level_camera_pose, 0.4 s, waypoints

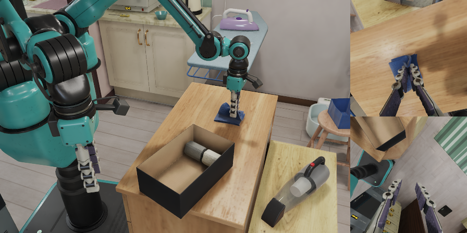R -185 458 458, 0 100 1, 13 1 -99, 40. L 197 674 985, 0 100 0, -45 0 -89, 6. Camera 715, -2 57 82, 100 4 0
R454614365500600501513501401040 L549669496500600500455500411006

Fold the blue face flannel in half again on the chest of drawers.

L549669495505599511456512411005
